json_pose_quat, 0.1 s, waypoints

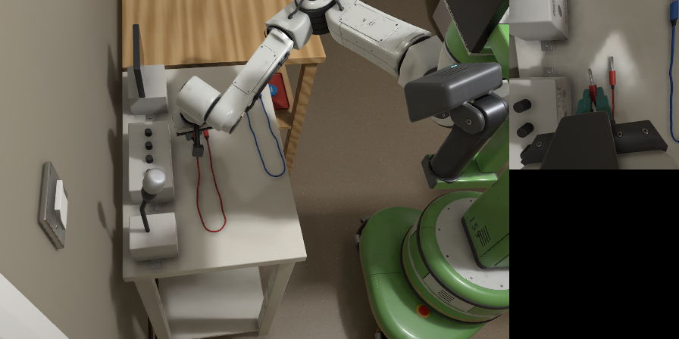R 821 -195 52, 8 -31 -95, -97 -24 0, 12. Base. Camera 792 548 1024, -10 -54 -84, -99 8 7
{"arm": {"position": [0.821, -0.195, 0.052], "rotation": [0.100, 0.777, -0.608, 0.130], "gripper": 0.012}, "base": [0.000, 0.000, 0.000]}

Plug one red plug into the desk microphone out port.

{"arm": {"position": [0.798, -0.075, 0.055], "rotation": [0.058, 0.924, -0.345, 0.152], "gripper": 0.000}}
